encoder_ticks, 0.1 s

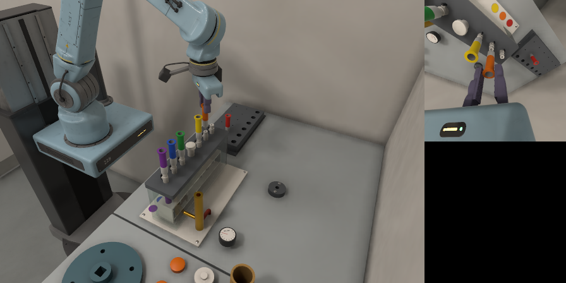R joints -13 18 -13 100 -16 74 -71, 523 29 1072, 0 0 -100, -76 65 0, 20. Torso joints 491. Camera 857 -538 1464, -38 69 -62, 88 48 0
1895,2249,1905,3185,1862,2890,1242,20,491

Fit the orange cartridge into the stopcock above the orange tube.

1892,2255,1905,3197,1867,2864,1254,15,491
